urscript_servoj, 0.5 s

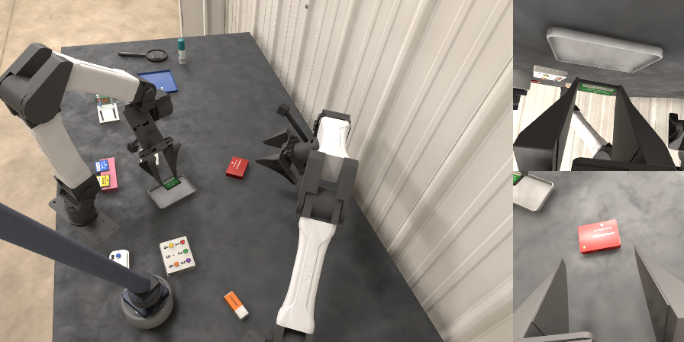R joints 22 56 49 72 40 93, 464 36 99, -26 73 -64, 94 35 2, 75. L joints 1 -6 133 64 43 -107, 256 200 50, -14 -73 -67, 98 -22 4, 42. Camera -168 -325 800, 58 35 -73, 58 -81 8
servoj([0.3865, 0.9729, 0.8627, 1.2515, 0.6928, 1.6210]) # right
rq_move(0) # right
servoj([0.0180, -0.0973, 2.3132, 1.1121, 0.7434, -1.8713]) # left
rq_move(113) # left

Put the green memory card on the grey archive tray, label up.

servoj([0.3865, 0.9729, 0.8619, 1.2515, 0.6910, 1.6210]) # right
rq_move(1) # right
servoj([0.0743, -0.0888, 2.3353, 1.0381, 0.7949, -1.8065]) # left
rq_move(130) # left
